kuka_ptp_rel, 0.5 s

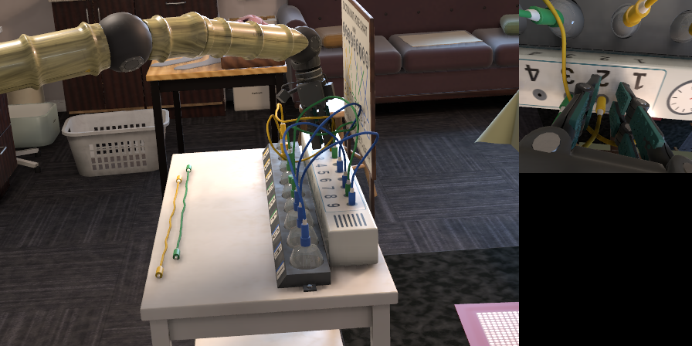R joints 98 -2 46 30 -55 -71 57, 1066 -39 906, 14 -9 -99, 51 86 0, 25. Torso joints 622. Base. Camera 302 -1841 1515, 30 90 -33, 94 -33 -6

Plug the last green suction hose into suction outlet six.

PTP_REL {A1 6.01, A2 2.45, A3 1.41, A4 9.12, A5 -1.03, A6 -0.66, A7 4.54}
SET_torso({t1 -0.8})
